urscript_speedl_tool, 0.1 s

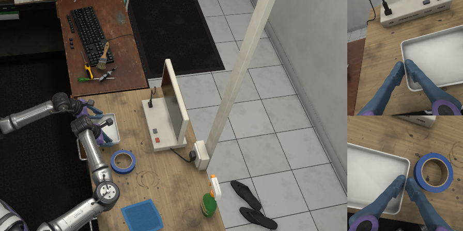R -73 1731 1018, 52 85 13, 25 0 -97, 2. L -129 1732 1166, 75 63 19, 25 0 -97, 2. Camera 1794, 10 82 56, 99 -12 0

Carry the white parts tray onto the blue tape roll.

speedl(in_tool([0.066, 0.231, 0.044, 0.00, 0.00, 0.00]), a=5) # right
rq_move(255) # right
speedl(in_tool([0.050, 0.231, 0.060, 0.00, 0.00, 0.00]), a=5) # left
rq_move(255) # left
